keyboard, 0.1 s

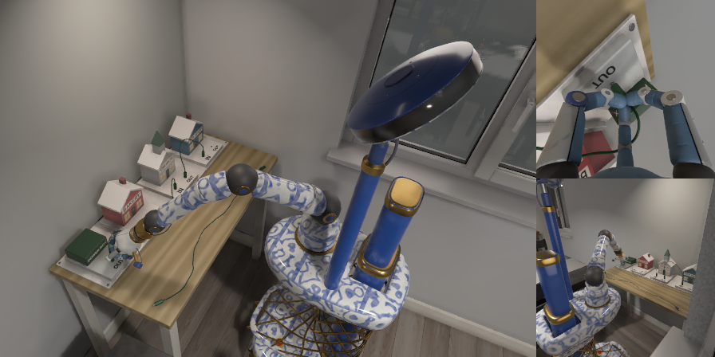R -440 1209 842, -67 74 -4, -74 -67 -6, 1, tips 0 -7 130, 8 3 133, -9 3 133. Base. Camera 1277, 6 68 73, 100 -9 0

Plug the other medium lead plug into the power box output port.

> d1 f3 s1 z5 index 0 0 -1 middle 0 0 -1
